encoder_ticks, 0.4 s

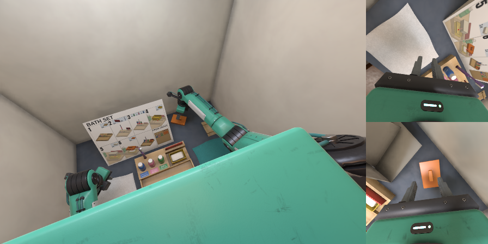R joints 30 13 -24 62 31 -79 -43, 664 -210 97, 10 17 -98, 83 -55 -1, 56. L joints -17 4 -2 123 3 -93 50, 376 255 158, 21 0 -98, 70 -69 15, 26. Torso joints 929. Base. Head -21 57. Camera 118 -25 888, 51 -20 -84, -36 -93 0
2392,2195,1772,2757,2399,1153,1560,56,1850,2096,2028,3446,2082,986,2615,26,929,0,0,2048,1807,2696

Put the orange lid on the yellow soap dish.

2409,2181,1774,2693,2393,1199,1555,56,1849,2096,2028,3447,2082,986,2615,26,929,0,0,2048,1807,2696
